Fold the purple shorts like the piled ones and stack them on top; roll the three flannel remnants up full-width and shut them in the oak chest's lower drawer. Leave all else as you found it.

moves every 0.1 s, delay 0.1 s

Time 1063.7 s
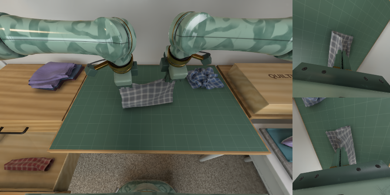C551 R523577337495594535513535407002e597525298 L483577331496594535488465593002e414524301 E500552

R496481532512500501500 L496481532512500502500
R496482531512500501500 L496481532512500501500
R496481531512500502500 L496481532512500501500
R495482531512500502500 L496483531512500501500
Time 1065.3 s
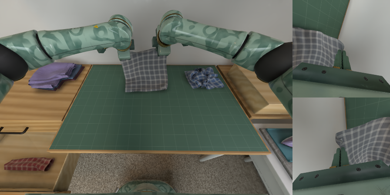C551 R517574388490569572510573432002e581537304 L476573382490568572491427568002e419535304 E500552

R497525521504500501500 L498525521504501500500
R497529523504500501500 L498529523505501501500
R496532524505500501500 L497531524505500501500
R497530523505500501500 L497529522505500500500
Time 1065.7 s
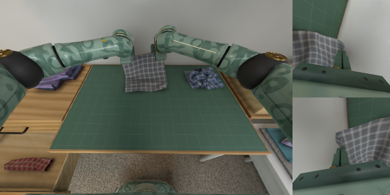C551 R515585397489565575509576436002e575544305 L475584392489564576492423564002e423542305 E500552

R498519514504500500500 L499519513
L500507504
hold
hold
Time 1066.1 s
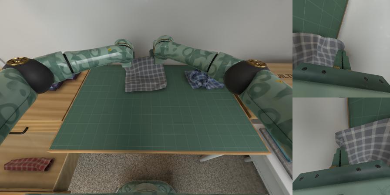C551 R515591402489561578509579439002e569549305 L474591397489562578491421561002e427547305 E500552

hold
hold
R500500499
hold
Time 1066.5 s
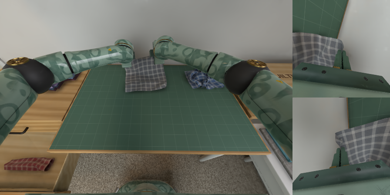C551 R515591402489562578509579439002e569549305 L474591397489562578491421561002e427547305 E500552

R500500500
hold
hold
hold
R499504505501500500500 L499505505502500501500
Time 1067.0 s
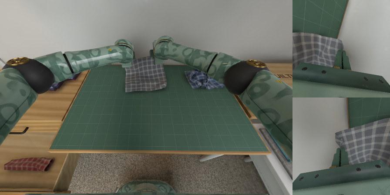C551 R515591402489562578509579439002e569549305 L474591397489562578491421561002e427547305 E500552

R498510511502500501500 L498511510
R498513513503500501500 L498515512502500500500
R499513513503500500500 L498515511503500500500
R499515509 L499516508
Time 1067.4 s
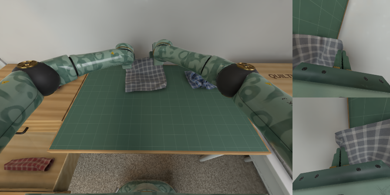C551 R514596407489560579508580441002e564551305 L473596401489560579492420559002e430549305 E500552

R499519505502500500500 L499519506502500500500
R499521503 L499520506502500500500
R500521503 L500521505
R499520501501500500500 L500518503
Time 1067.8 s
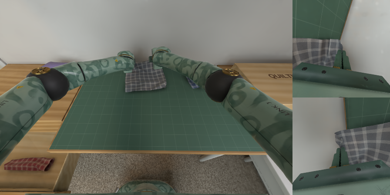C551 R513604409489558581508581442002e557555304 L473604404489558581492418557002e434554305 E500552

R500517500 L500516500
R501517499e482506495 L500515499e507505498
R500515499e479505494 L500514499e507504498
R500509499e485504495 L500508499
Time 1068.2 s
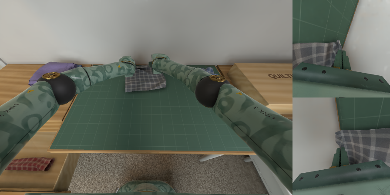C551 R514612410489557581508582443002e550559302 L473612404489558581492418557002e438558304 E500552

Re494503498 L500503499
hold
hold
hold
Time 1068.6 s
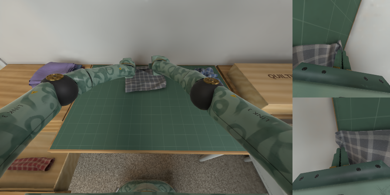C551 R514614410489558581508582443002e546561301 L473614404489558581492418557002e439559304 E500552

hold
R500497499500500500510 L500497499501500500510
R500495499500500500522 L500495498501500500522
R501494498 L500494498
R500493497500500500503 L500493497500500500503
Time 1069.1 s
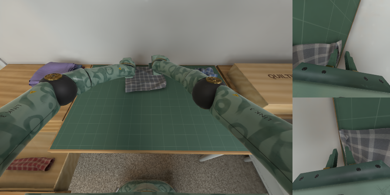C551 R514613409489558581508582443024e548560302 L473613404489557581492418557024e438559304 E500552

R501489493499500500500 L501489492498500500500
R501485488497500500503 L501485488497500500503
R502483486497500500500e530488506 L501484486496500500500
R502484485496500500500e525488504 L502485485496500499500
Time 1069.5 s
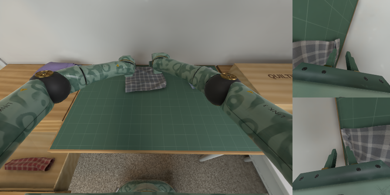C551 R514609406489560580508580441030e558558303 L473608401489559580492420559030e434557304 E500552

R503489481492500499500e521489503 L502489481492500499500
R503493476488500498503 L503494475488500499503
R503496473485500498500 L504496473486500498500
R503497473485500498500 L504496473485500498500
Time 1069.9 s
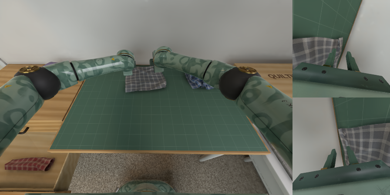C551 R515605398490569572509572432033e567554305 L475604392490569571491428569033e428553304 E500552

R503497472485499498500 L504497473485500498500
R503497472485499498503 L504496473485500498503
R503495472485500498500 L503496473486499498500
R503496472485500498500 L503497473485499498500
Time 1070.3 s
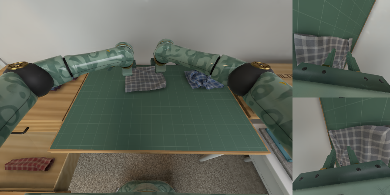C551 R517603387492583556511556418036e572550305 L476602381493583556489444582036e425550304 E500552

R502501474484500498500 L505501474484500498500e502492502
R501506477483500498500 L507505477483500498500
R500507477482500498500 L507507478483500498500
R500507477483500498500 L507507478483500497500
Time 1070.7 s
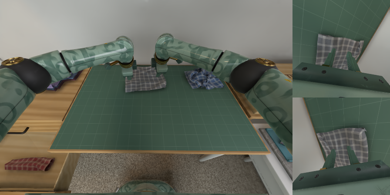C551 R518604376495593536513536408036e572548305 L478603371495593536488464592036e425547305 E500552

R501506477483500498500 L506506478483499497500
R500506476483500498500 L507507478483499498500
R500506477483500498500 L507507478483500498500
R501506478484500498500 L506505479484500498500
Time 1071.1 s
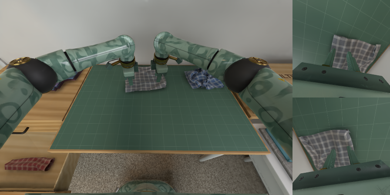C551 R518607367498599512513512402036e568548306 L481606362498599512486488598036e429547305 E500552

R501503486490500498500 L504502487490500499500
R500500494496500499500 L501500495
R500499499
hold
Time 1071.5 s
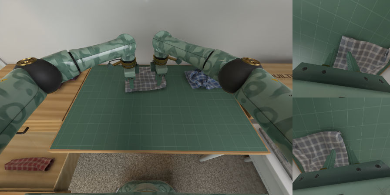C551 R518608362500600500513500401036e564548306 L482608357500600500486500599036e432548306 E500552

R500501500 L500500500
R501505499 L500505500
R502510498 L500510500
R502512497 L500512501
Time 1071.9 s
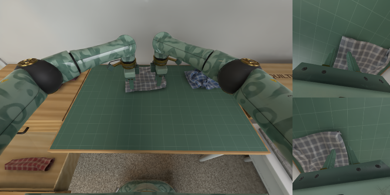C551 R518610362500600500514500401036e564548306 L482609357500600500486500599036e432548306 E500552

R502513497 L500513501
R501515498e500504499 L500515500
R500516499e497505499 L500516500
R500517500e496508499 L500517500
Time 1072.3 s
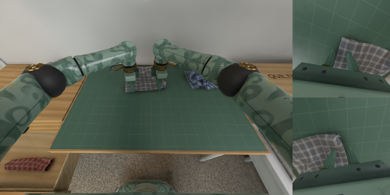C551 R519616361500600500514500401036e565551305 L482615358500600500486500599036e433552305 E500552

R500516500 L500516499
R500510500 L500510499
hold
hold
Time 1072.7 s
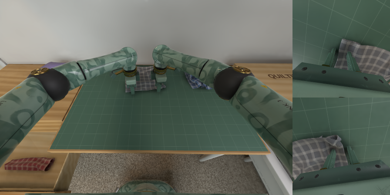C551 R519621362500600500513500401036e563554305 L482620358500600500486500599036e434555305 E500552

R500501499
R500501499
R500501499500500500492 L500502500499500500492
hold
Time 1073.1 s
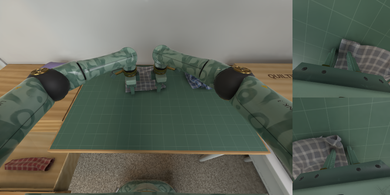C551 R519621361500600500513500401036e563554305 L482620358500600501486499599036e434555305 E500552

hold
L500502498
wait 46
R500501499499500500490 L500502498500500500492
R500501499499500500490
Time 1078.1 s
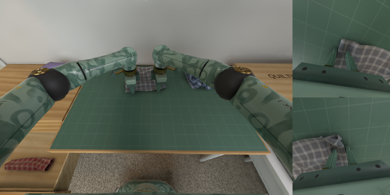C551 R519621361500600501513501401028e564554305 L482620358500600500486500599028e434555305 E500552

hold
L500502499
R500501499500500500491 L500502499499500500490
R500501499500500500491 L500502499499500500490
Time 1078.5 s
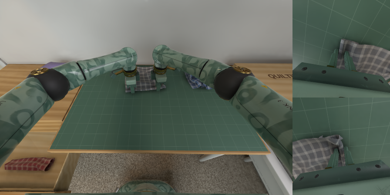C551 R519621361500600500513500401019e563554305 L482620358500600501486499599020e434555305 E500552

hold
hold
R500501499499500500494 L500502499499500500494
R500501499499500500494 L500502499499500500494
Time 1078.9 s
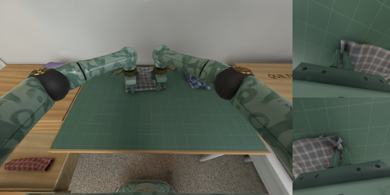C551 R519621361500600500513500401008e564554305 L483620358500600501486499599006e434555305 E500552

L499503499500500500500
hold
hold
hold
